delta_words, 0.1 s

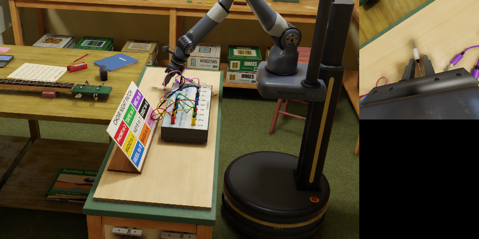R -41 942 2010, -40 90 14, 32 0 95, 24. Base. Camera 998, 1 49 87, 100 -2 0

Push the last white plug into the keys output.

R left 15 down 11 near 1 cw 1 B500500500
